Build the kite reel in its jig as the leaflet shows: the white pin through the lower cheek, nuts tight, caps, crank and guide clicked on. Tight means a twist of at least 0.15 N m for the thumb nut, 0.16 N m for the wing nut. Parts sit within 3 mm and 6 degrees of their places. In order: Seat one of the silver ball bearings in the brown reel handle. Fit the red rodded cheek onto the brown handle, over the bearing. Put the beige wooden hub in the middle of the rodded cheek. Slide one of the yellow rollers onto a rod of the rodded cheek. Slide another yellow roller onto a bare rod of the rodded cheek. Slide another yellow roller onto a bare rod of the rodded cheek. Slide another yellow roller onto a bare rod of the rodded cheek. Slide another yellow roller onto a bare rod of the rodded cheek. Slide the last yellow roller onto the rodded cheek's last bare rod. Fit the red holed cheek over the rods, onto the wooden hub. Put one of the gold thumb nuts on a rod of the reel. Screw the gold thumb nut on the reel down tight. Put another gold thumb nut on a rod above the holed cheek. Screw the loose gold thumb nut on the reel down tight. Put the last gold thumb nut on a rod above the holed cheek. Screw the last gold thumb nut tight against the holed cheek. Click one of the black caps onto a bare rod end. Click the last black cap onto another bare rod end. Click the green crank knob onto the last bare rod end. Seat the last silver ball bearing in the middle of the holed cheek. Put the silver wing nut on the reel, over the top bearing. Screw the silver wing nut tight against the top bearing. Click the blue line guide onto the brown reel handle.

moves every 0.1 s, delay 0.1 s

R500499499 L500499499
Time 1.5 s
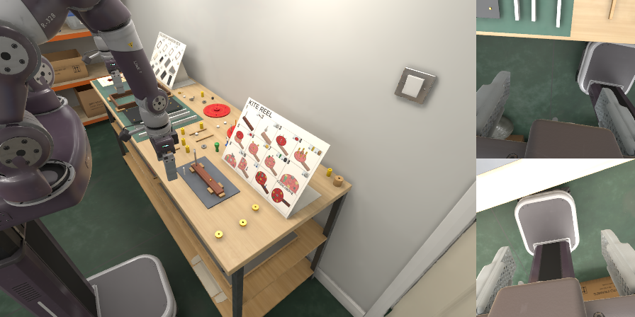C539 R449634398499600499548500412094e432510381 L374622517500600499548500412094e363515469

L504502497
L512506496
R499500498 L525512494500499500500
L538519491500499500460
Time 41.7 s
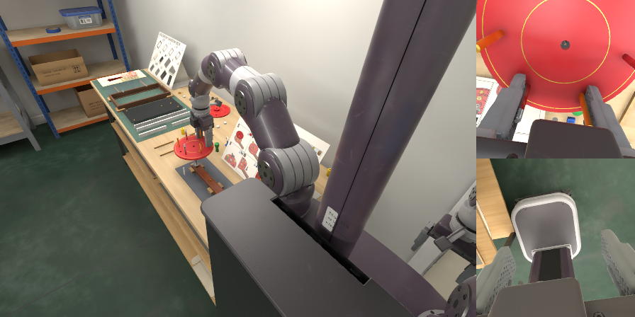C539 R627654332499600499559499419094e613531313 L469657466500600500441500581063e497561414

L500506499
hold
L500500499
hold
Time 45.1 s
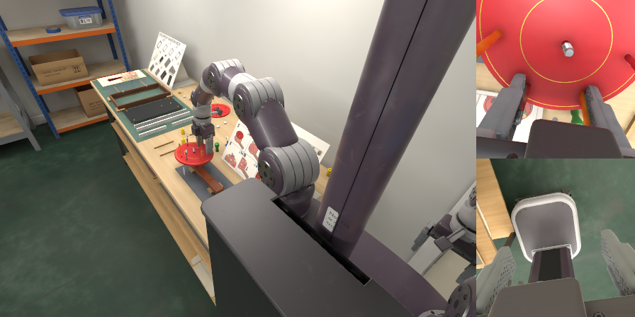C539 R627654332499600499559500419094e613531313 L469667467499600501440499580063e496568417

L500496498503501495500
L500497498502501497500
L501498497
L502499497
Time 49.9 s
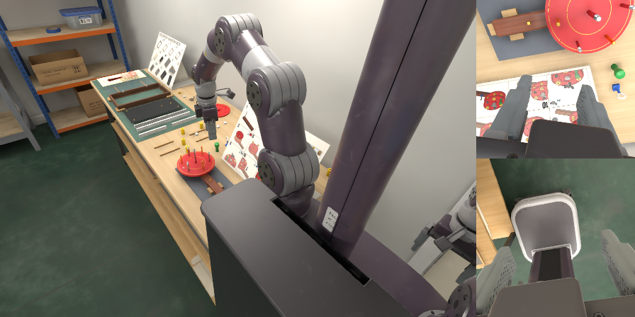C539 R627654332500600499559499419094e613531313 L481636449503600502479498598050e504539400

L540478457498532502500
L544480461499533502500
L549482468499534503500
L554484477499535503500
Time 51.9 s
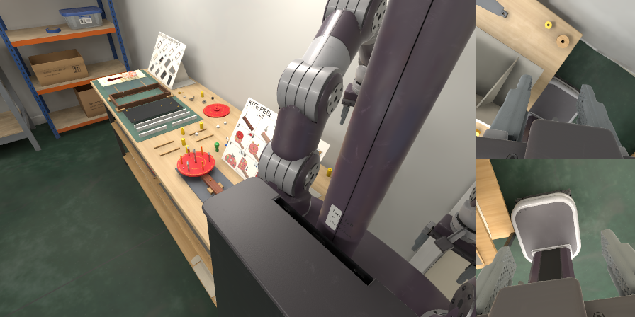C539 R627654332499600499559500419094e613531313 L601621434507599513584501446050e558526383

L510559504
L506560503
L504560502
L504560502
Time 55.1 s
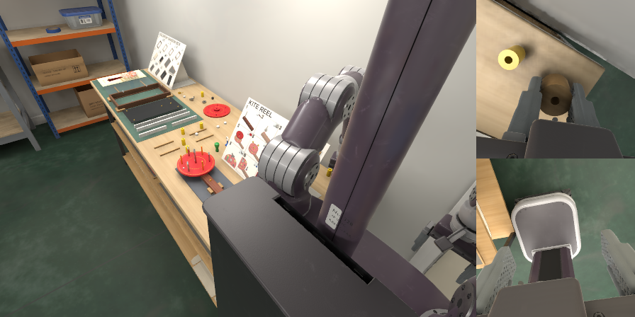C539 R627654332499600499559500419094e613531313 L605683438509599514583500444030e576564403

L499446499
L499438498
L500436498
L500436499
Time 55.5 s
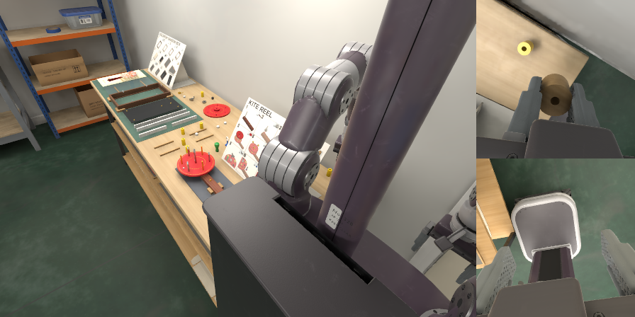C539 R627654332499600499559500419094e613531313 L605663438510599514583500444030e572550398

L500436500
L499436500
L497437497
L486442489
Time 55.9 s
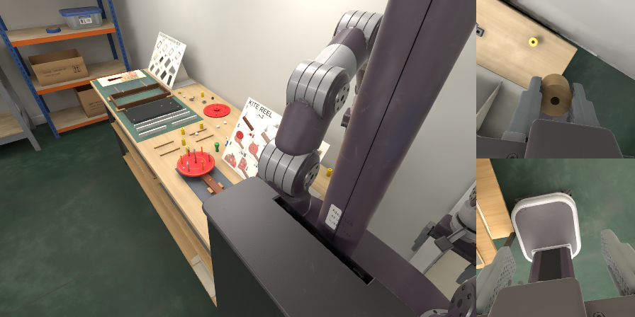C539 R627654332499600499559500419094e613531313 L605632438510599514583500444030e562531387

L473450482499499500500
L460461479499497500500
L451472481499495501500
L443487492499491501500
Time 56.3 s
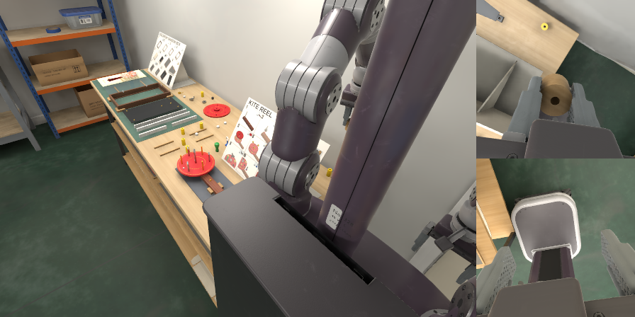C539 R627654332499600499559500419094e613531313 L592612431510598514584499446030e547519374

L438500503500488501500
L437507510500486502500
L437508511500485502500
L436508510500484501500
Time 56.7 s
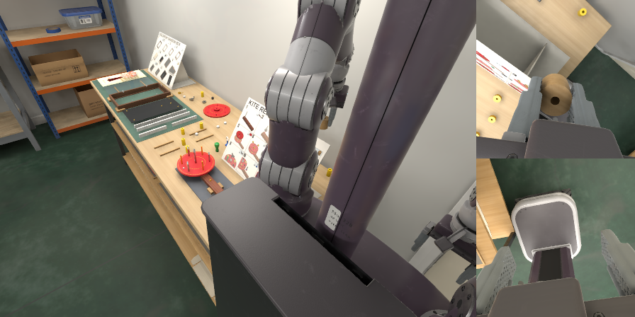C539 R627654332499600499559500419094e613531313 L566613432508599515593499462030e537516371

L435508510500483501500
L435508510500482502500
L436509510500481502500
L436509511501481502500
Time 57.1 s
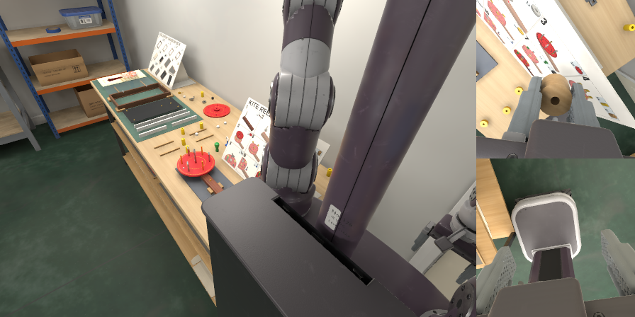C539 R627654332499600499559500419094e613531313 L539616437504599516599498486030e531517373

L435509511501481502500
L435508510500481502500
L436508509500481502500
L436508510501482502500
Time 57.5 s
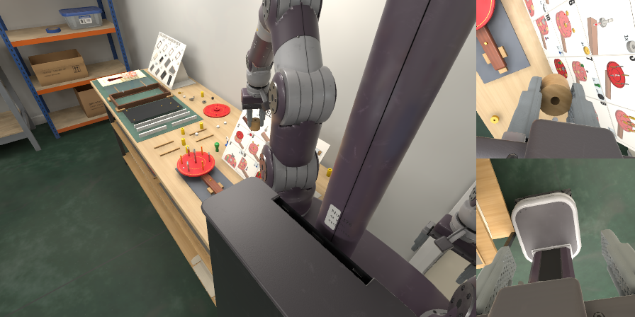C539 R627654332499600499559500419094e613531313 L511620441499599516599498515030e522520380

L436508510501482501500
L436508510500483501500
L436509510500485502500
L439514513501486502500
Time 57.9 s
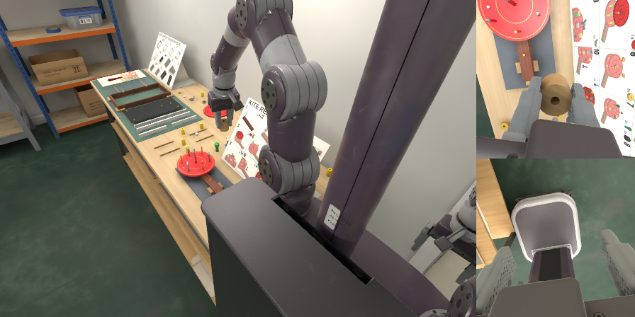C539 R627654332499600499559500419094e613531313 L484624446495599515592499539030e510526389

L444522516501487502500
L455533521500490501500
L467542525501494501500
L478542524
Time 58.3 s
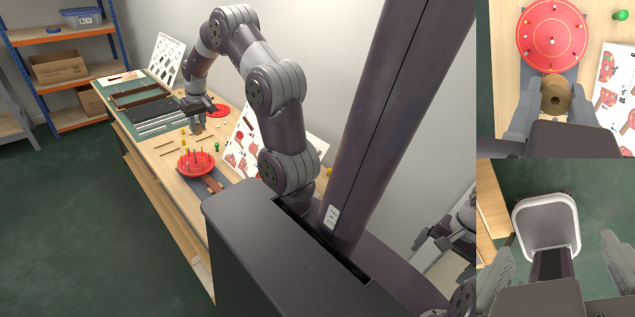C539 R627654332499600499559500419094e613531313 L464634453493599513585499553030e500536398

L486537519
L493527511
L497517504
L499508500
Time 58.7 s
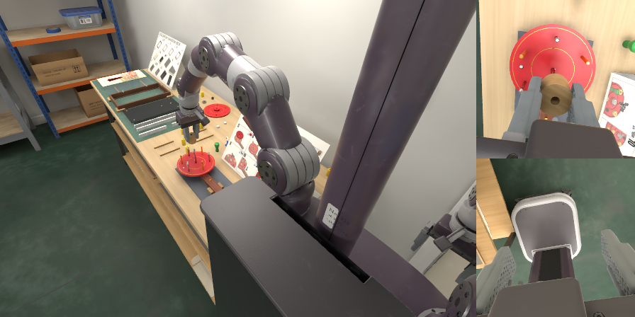C539 R627654332499600499559500419094e613531313 L457651461492599514584499554030e493552407

hold
hold
hold
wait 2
L501499500
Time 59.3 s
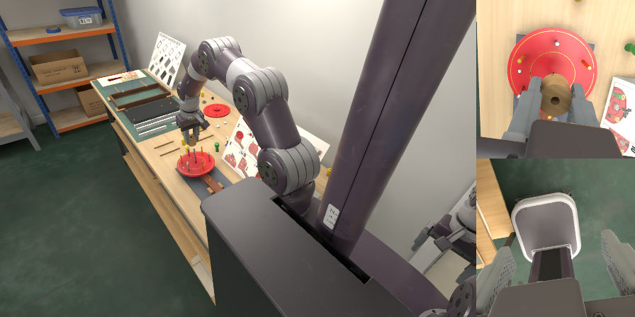C539 R627654332500600499559499419094e613531313 L457652461491599515584499554030e493552407

hold
hold
hold
L503504493
L506508489499500500500
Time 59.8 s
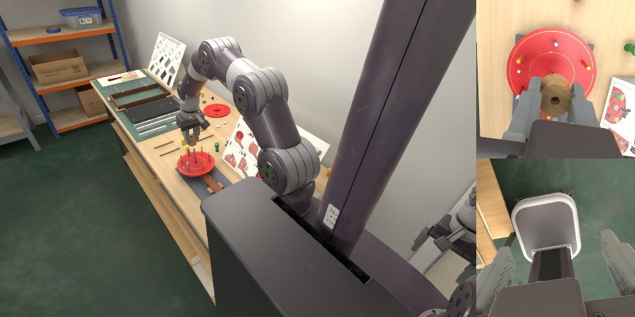C539 R627654332499600499559499419094e613531313 L457653462491599515584499554030e493552407

L505508492
L502506497
L501508499
L500510499
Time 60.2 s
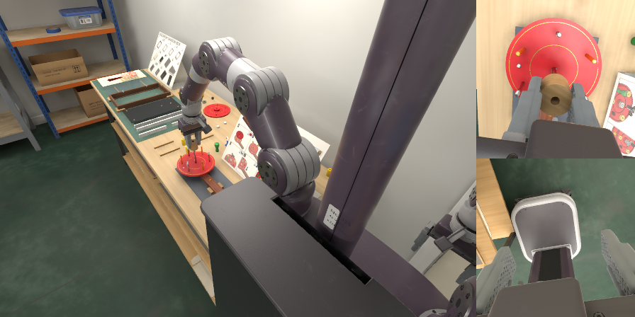C539 R627654332499600499559500419094e613531313 L459656459491599514584500554030e493553408

L500511499
L500510499
L500505499
hold
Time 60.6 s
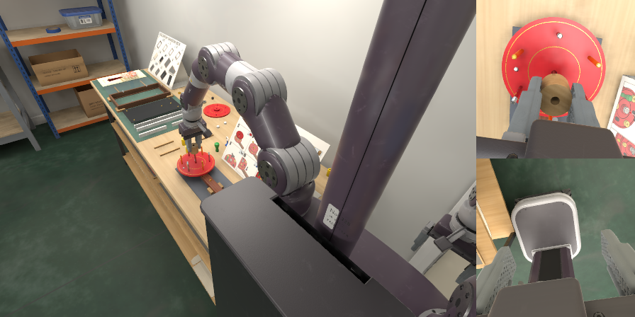C539 R627654332499600499559500419094e613531313 L459661459491599513584500554030e492556409

L500503499
hold
hold
L501499499
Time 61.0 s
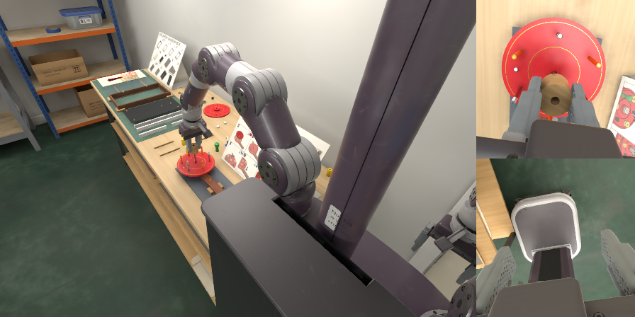C539 R627654332499600499559500419094e613531313 L459661459491599514584500554030e492556409

L501497498
L501496498
hold
L500499499
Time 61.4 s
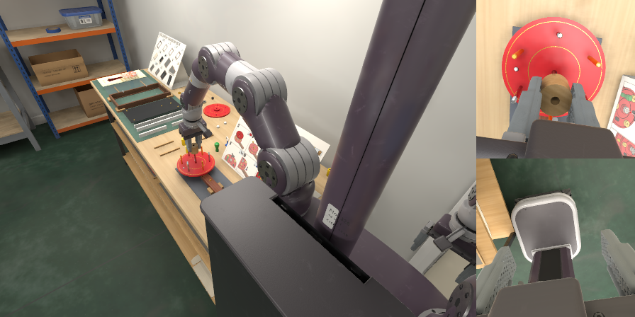C539 R627654332500600499559499419094e613531313 L459660459491599514584500554030e492555408

L500502499
L500503500
L500503499
hold
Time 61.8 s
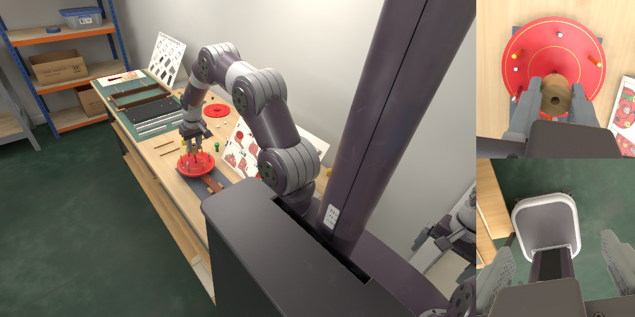C539 R627654332499600499559500419094e613531313 L459661459491599514584500554030e492556409

hold
hold
hold
L500508499
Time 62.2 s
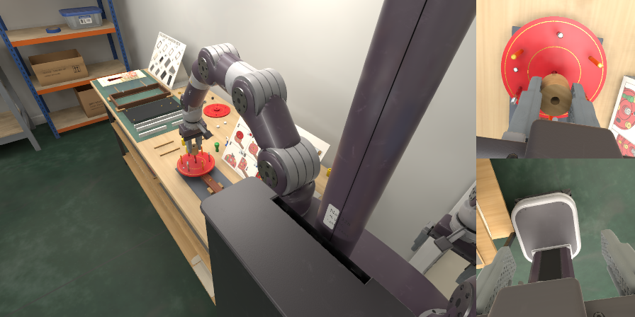C539 R627654332499600499559500419094e613531313 L459662459491599514584500554030e492556409

L500517499
L500524500
L500526500
L500521499
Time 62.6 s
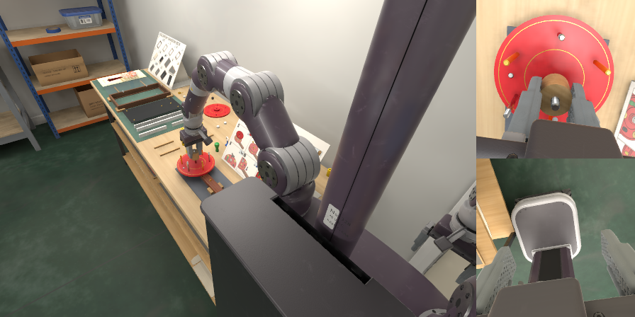C539 R627654332499600499559500419094e613531313 L459672459492599513584500554030e490564411

L500512499
L500504499501500501500
hold
L501499499
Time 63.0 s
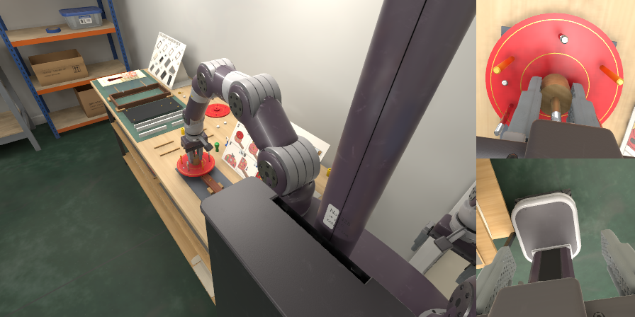C539 R627654332499600499559500419094e613531313 L459675459491599514584500554030e490566412

hold
L500499499500500500515
L500499499500500500512
hold
hold
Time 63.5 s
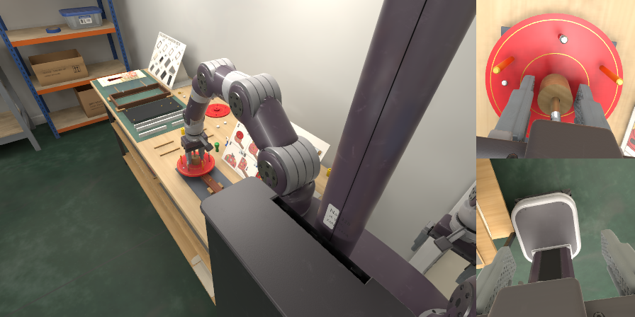C539 R627654332499600499559499419094e613531313 L459675459491599514584500554042e490566412

hold
hold
L500489499
L500477499
L500460499
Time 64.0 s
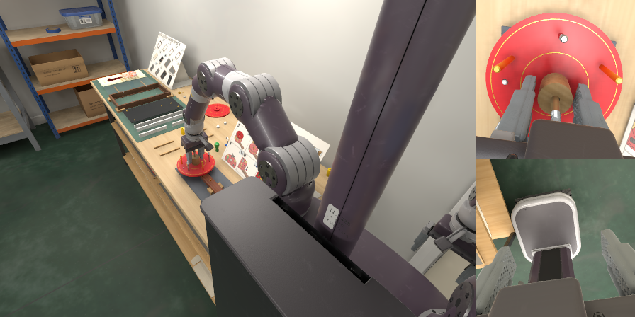C539 R627654332500600499559499419094e613531313 L459674459491599514584500554042e490565412

L501446497
L506440491
L511441484
L518446475499502499500
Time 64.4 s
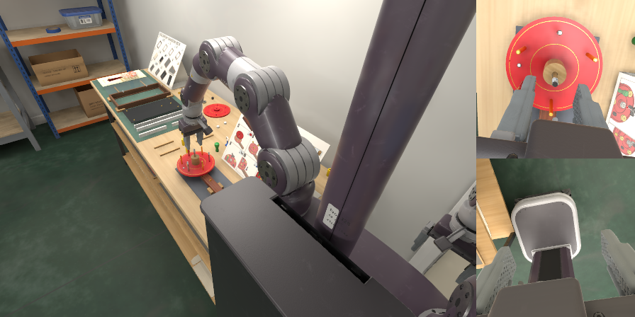C539 R627654332500600499559499419094e613531313 L460653457490598514584500554042e494549406

L526452468499505499500
L535462465499509499500
L544470465499513499486
L550478467499517499500
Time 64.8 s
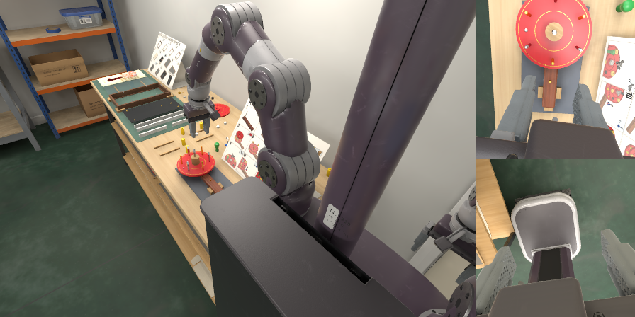C539 R627654332500600499559499419094e613531313 L473631444492598516589500546042e508527388

L554484469499519499500
L558486474499520499500
L561487480499522499500
L562489488499523499500
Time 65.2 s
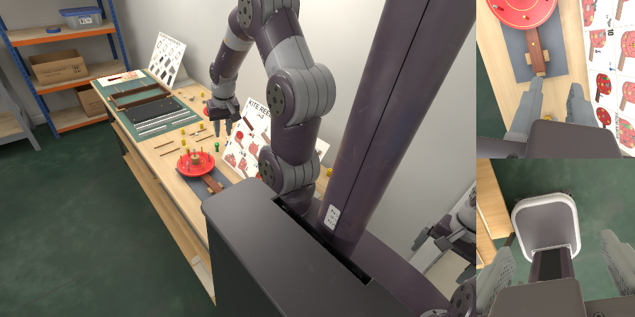C539 R627654332500600499559499419094e613531313 L494625433496598517597500523028e518520377

L564490495499523499500
L564491502499523499500
L564492507499524499500
L564493510499525498500
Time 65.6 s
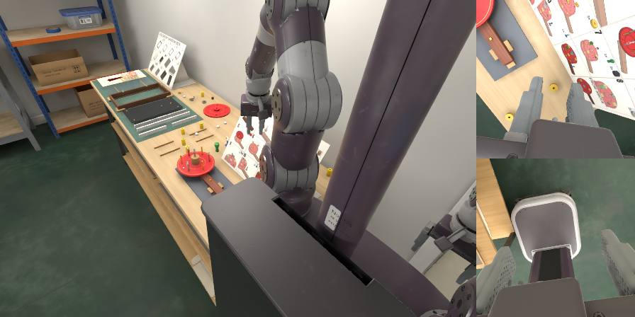C539 R627654332500600499559499419094e613531313 L524620431501599517599502485028e529517370

L564493511499524498500
L564493511500523498500
L565493511500523498500
L564493510500522498500
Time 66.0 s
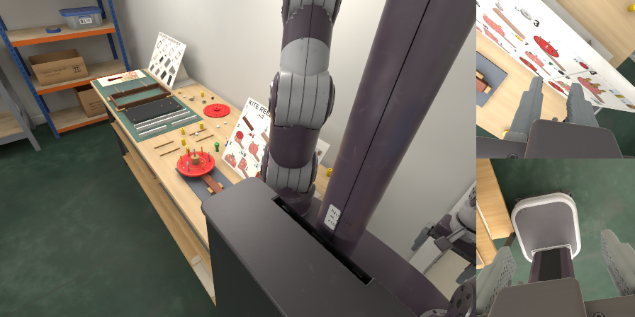C539 R627654332500600499559499419094e613531313 L551617437507599514588501452028e536518376

L564493510500521498500
L563493510500520499500
L562496511500518499500
L555511512500514498500
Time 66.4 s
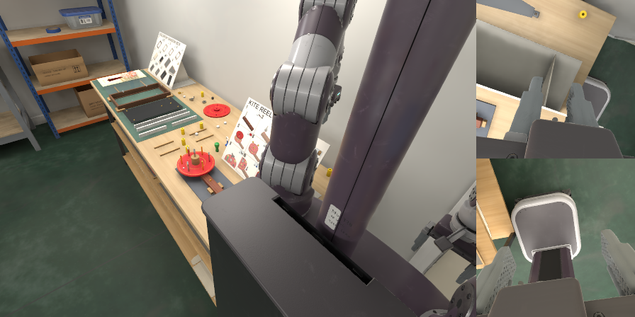C539 R627654332500600499559499419094e613531313 L579615442510599511569501428028e547522384

L546528513500511498500
L534544514
L524554513501502499500
L516559510
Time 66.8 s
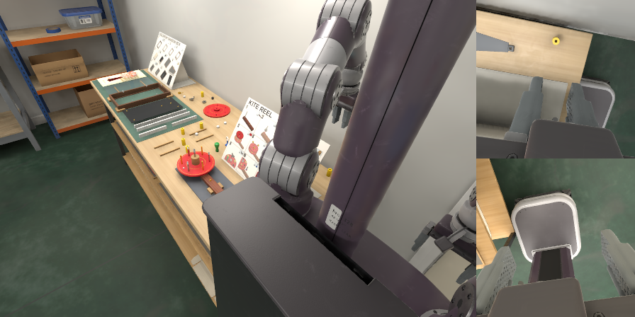C539 R627654332500600499559500419094e613531313 L596629448512599508559500419028e559535396

L511561507
L505561503
L501561500
L500554499
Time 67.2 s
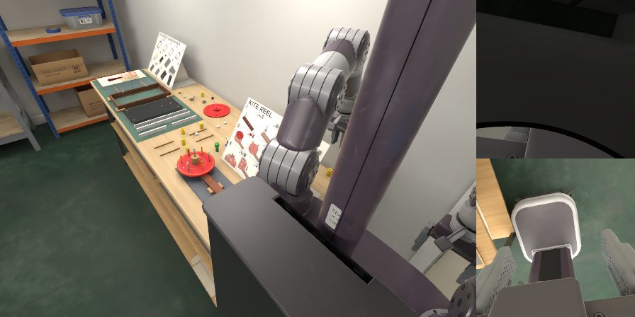C539 R627654332499600499559500419094e613531313 L600656451512599508559500419028e566552406

L500544499
L500531499
L499519499501500499500
L499509499
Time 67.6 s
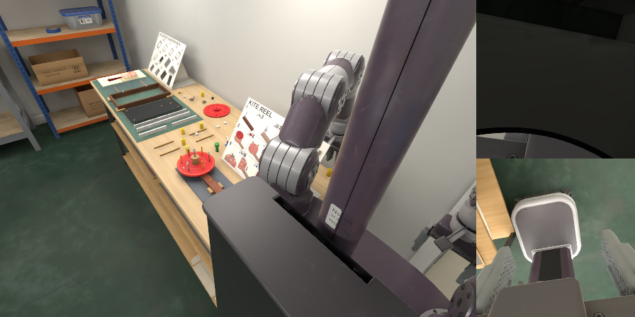C539 R627654332499600499559500419094e613531313 L601673451512599509559500419028e569562409

hold
hold
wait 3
L499498498
hold
